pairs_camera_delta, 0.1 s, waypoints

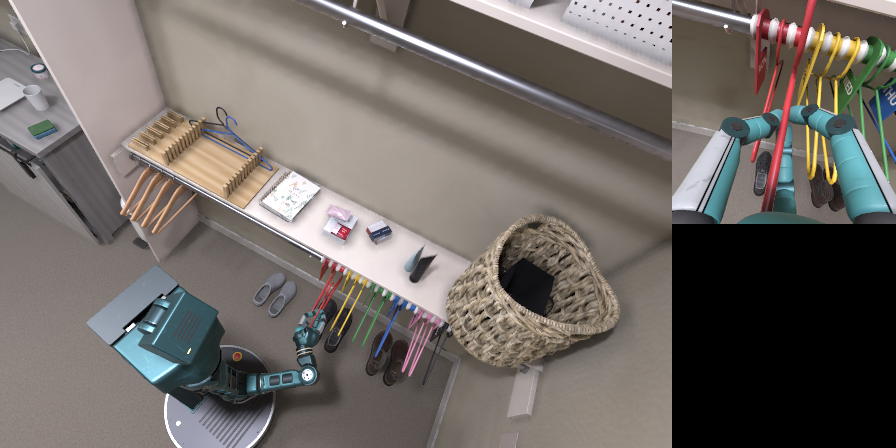R -72 353 1483, 34 -61 72, 79 59 13, 4, tips 0 -5 152, 11 7 153, -11 6 153. Base. Camera 2320, 14 -54 -83

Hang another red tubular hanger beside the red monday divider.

position x=+29 y=-32 z=+61 rotation rx=+0.3 ry=+0.5 rz=-0.1 grip=-1 thumb thumb_x=+0 thumb_y=-1 thumb_z=-1 index index_x=-1 index_y=-1 index_z=+0 middle middle_x=+0 middle_y=+0 middle_z=+0 | base forward=+0 left=+0 turn_left=-0.1
